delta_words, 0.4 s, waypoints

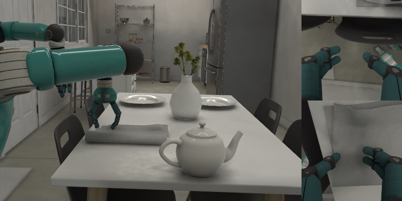R -170 347 1278, 1 100 -1, 100 -1 -3, 45, tips 0 -32 146, 12 30 146, -12 31 147. L -348 236 1374, 10 99 10, -4 11 -99, 45, tips 0 31 146, 12 -31 147, -12 -31 147. Camera 1140, 0 19 98, 100 -2 0

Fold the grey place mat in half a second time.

R right 1 down 22 tipaway 1 open 1t500499500i500501500m500500500 L right 0 open 1t500500500i500500500m500500500
